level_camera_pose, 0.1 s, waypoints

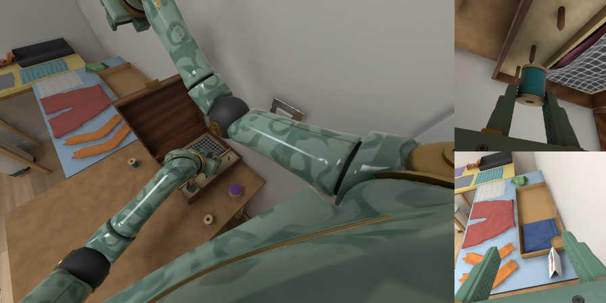R -275 142 537, -60 48 64, 73 0 68, 73. L -49 513 318, 37 74 56, -84 0 55, 31. Base. Camera 619, 0 82 57, 100 0 0
R431535384440548564573500568073 L488628329537574556416500555031 B500500500

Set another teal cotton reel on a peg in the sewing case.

R431536384 L493629334537574556416500555028
